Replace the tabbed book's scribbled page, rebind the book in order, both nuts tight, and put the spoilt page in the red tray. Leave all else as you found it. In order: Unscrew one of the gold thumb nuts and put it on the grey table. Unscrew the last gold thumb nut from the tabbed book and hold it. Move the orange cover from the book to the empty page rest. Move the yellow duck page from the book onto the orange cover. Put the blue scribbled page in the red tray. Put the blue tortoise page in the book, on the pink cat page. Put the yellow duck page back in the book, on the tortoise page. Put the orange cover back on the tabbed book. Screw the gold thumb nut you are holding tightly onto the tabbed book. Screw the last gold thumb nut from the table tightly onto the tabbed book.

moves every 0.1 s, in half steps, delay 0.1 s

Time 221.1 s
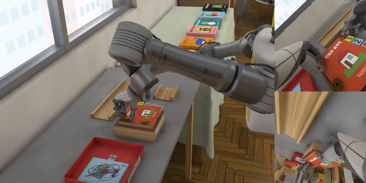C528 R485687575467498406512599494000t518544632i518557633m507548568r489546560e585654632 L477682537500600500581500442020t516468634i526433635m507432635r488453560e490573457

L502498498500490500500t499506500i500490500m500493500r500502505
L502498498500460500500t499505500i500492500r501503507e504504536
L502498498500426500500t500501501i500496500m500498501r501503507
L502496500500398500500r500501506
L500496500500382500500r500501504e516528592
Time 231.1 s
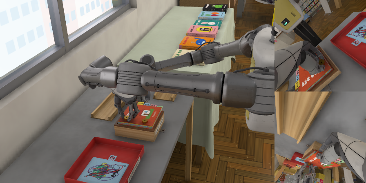C528 R485687575467498406512599494000t518544632i519557633m507548568r489546560e585654632 L477682538500600501418500558016t516466634i526433635m506434634r489455561e491609481

L502496498498628502500t500485495
L502496496498628502500t500485496
L502496498500628502500t500485496
L500496498500628502500t500485496
L500496498500628500500t500485496m501505499e502430476
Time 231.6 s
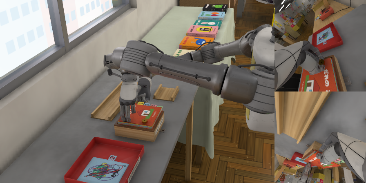C528 R485687575467498406512599494000t518544632i519557633m507548568r489546560e585654632 L477682537500600501516499599016t516466634i526433635m506434634r489453560e494595487

L500496498500626500500t500485496
L500496498500626502500t500485495
L500496498500624502500t500484495
L502496498500624500500t500484495
L502496500502624500500t500486496i499508498m500504498
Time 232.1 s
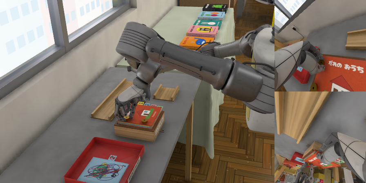C528 R485687575467498406512599494000t518544632i519557633m507548568r489546560e585654632 L476682537500600500596500528017t516467634i526434635m507434635r489453560e493579476

L502496500502612500500t500494498i499503499m500502499e484482416
L502496498502594500500t500501500i500499500m500499500
L502496498502558500500
L502498498502524500500i500499500m500499500
Lt500500499i500499500m500499500
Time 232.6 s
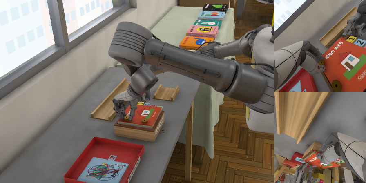C528 R485687575467498406512599494000t518544632i519557633m507548568r489546560e585654632 L477682537500600500583500444020t515469634i526432635m507433635r489453560e490574458

Lt500502500i500498500m500497500
Lt499505500i500494500m500493500r500501502
L502498498500484498500t499505500i500494500r500503506
L502498498500452498500r500503507
L500496498500420500500t500501500i500498500r500502507e508512562
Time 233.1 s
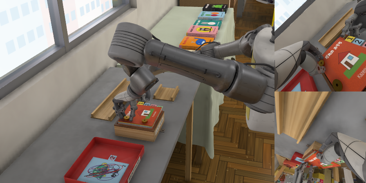C528 R485687575467498406512599494000t518544632i519557633m507548568r489546560e585654632 L477682537500600500583500445030t515473634i526427635m507427635r489454562e490574457

L502496498500394500500r500501505
L502496500498380500500
L502498498498374500500r500500502
L502498498498372500500e518550588
Rt508531483 L502498498498372500500
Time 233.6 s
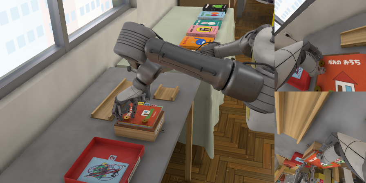C528 R485687575467498406512599494000t518544632i519557633m507548568r489546560e585654632 L476681537501600501591499541033t515474634i526425635m507425635r489457571e494582479

Rt508531483 L504498498498372500500
Rt508531483 L502500498498374500500
Rt508531483 L502500498498374500500
Rt508531483 L502500498498372498500
Rt508531483 L502498496500372498500
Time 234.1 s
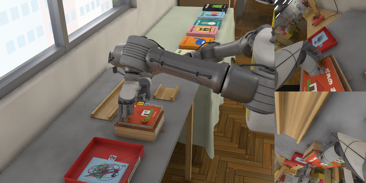C528 R485687575467498406512599494000t518544632i519557633m507548568r489546560e585654632 L476681538500600500502500600033t515474634i526425635m507425635r489457571e495599489

Rt508531483 L502498496500374500500
Rt508531483 L502500496500374500500
Rt508531483 L502500496500374500500
Rt508531483 L500500494500372500500
Rt508531483 L502498494502372498500e463520400
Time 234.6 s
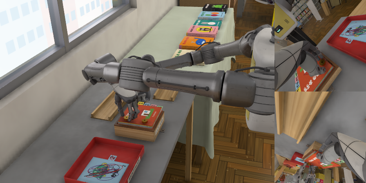C528 R485687575467498406512599494000t518544632i519557633m507548568r489546560e585654632 L476681538500600500417500556033t515474634i526425635m507425635r489457571e491610482

Rt508531483 L502498496502372498500
Rt508531483 L502496496502372498500
Rt508531483 L502498496502374498500
Rt508531483 L502498496502372500500
Rt508531483 L502500496502380500500t501497500i500503500m500502500
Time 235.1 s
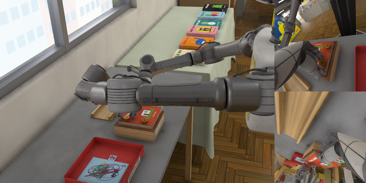C528 R485687575467498406512599494000t518544632i519557633m507548568r489546560e586654632 L476682538500600499413499450033t515474634i526425635m507425635r489457571e483611452

Rt508531483 L502498498504396500500t501495500i500505500m500504500
Rt508531483 L502498498504424500500t501495500
Rt508531483 L502498498504460500500t501496500i500505500m500504500
Rt508531483 Lt500501500i500505500m500504500
Rt508531483 Lm500504500
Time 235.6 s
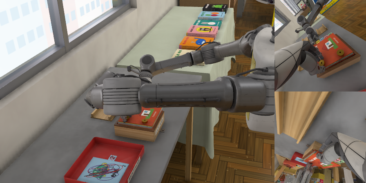C528 R485687575467498406512599494000t518544632i519557633m507548568r489546560e585654632 L476682537500600499473499404024t515470634i526431635m507429635r489457571e483601436

Rt508531483 Lt500497499i500500499m499500500
Rt508531483 L502498500500512500500t501489498i499503499m499502499r500500498
Rt508531483 L502498498500542500500t501487498i499504499m500503499r500500497
Rt508531483 L502498498500576500500t501491498i500503499m500502499r500500497
Rt508531483 L502500500500604500500t501490497i500504499m500502499r500500497
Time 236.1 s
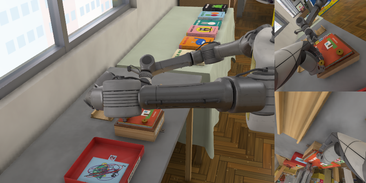C528 R485687575467498406512599494000t518544632i519557633m507548568r489546560e585654632 L476682537500600500456500410018t516467634i525433635m507433635r489456569e483607439

Rt508531483 L502500500500620500500t501489497i499505499m500503499r500500497
Rt508531483 L504498502500626500500t501488496i499506498m500504498r500500497
Rt508531483 L504498502500628500500t501487496i499508497m500505498r500500497
Rt508531483 L504498500498628500500t501485496i499508497m500506498r500499497
Rt508531483 L504498500498628500500t501485496r500499497
